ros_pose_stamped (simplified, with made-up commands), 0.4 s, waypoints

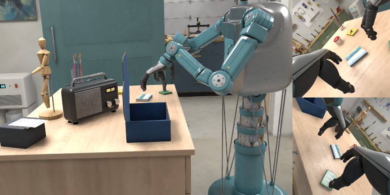R 455 -64 92, 1 0 -100, 89 45 1, 77, tips 15 1 125, 21 92 125, 4 93 125. L 515 97 74, 2 0 -100, -98 20 -2, 85, tips 15 3 124, 21 -97 125, 4 -97 126. Base. Camera 515 1662 439, 3 -97 -25, -100 -2 -4
right_pose: {position: {x: 0.4554, y: -0.0638, z: 0.0921}, orientation: {x: 0.526, y: 0.850, z: 0.005, w: 0.004}}
right_gripper: {position: 0.0767}
right_thumb: {thumb_x: 0.0151, thumb_y: 0.0010, thumb_z: 0.1245}
right_index: {index_x: 0.0211, index_y: 0.0925, index_z: 0.1251}
right_middle: {middle_x: 0.0041, middle_y: 0.0929, middle_z: 0.1251}
left_pose: {position: {x: 0.5153, y: 0.0970, z: 0.0743}, orientation: {x: -0.634, y: 0.773, z: -0.006, w: 0.008}}
left_gripper: {position: 0.0852}
left_thumb: {thumb_x: 0.0152, thumb_y: 0.0034, thumb_z: 0.1244}
left_index: {index_x: 0.0211, index_y: -0.0969, index_z: 0.1251}
left_middle: {middle_x: 0.0042, middle_y: -0.0968, middle_z: 0.1256}
base: {forward: 0.0000, left: 0.0000, turn_left: 0.000}

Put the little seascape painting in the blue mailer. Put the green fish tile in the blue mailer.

right_pose: {position: {x: 0.4522, y: -0.0812, z: 0.0730}, orientation: {x: 0.498, y: 0.867, z: 0.005, w: 0.005}}
right_gripper: {position: 0.0765}
right_thumb: {thumb_x: 0.0152, thumb_y: 0.0010, thumb_z: 0.1240}
right_index: {index_x: 0.0211, index_y: 0.0926, index_z: 0.1251}
right_middle: {middle_x: 0.0041, middle_y: 0.0934, middle_z: 0.1253}
left_pose: {position: {x: 0.5643, y: 0.0256, z: 0.0716}, orientation: {x: -0.621, y: 0.784, z: -0.005, w: 0.001}}
left_gripper: {position: 0.0860}
left_thumb: {thumb_x: 0.0154, thumb_y: 0.0034, thumb_z: 0.1250}
left_index: {index_x: 0.0211, index_y: -0.0968, index_z: 0.1259}
left_middle: {middle_x: 0.0042, middle_y: -0.0968, middle_z: 0.1255}
base: {forward: -0.0001, left: -0.0001, turn_left: 0.000}
